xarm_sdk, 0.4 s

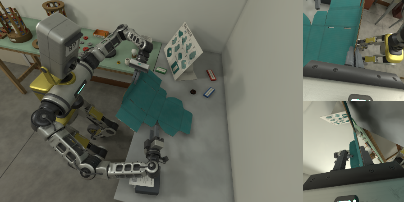R 538 -72 136, -20 97 -13, -41 -20 -89, 40. L 357 148 226, -14 -68 -72, -99 9 10, 3. Base. Camera 572 -483 907, -10 61 -79, 97 24 7
right.set_servo_cartesian([537.6, -71.6, 135.8, -98.4, 26.0, 7.9])
right.set_gripper_position(306)
left.set_servo_cartesian([357.4, 148.3, 226.2, 172.0, -43.2, -89.8])
left.set_gripper_position(20)
base.move(0.0, 0.0, 0.0)

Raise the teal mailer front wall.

right.set_servo_cartesian([537.4, -71.5, 135.6, -98.6, 26.1, 7.8])
left.set_servo_cartesian([353.6, 155.4, 240.4, 168.2, -44.8, -87.7])
left.set_gripper_position(3)
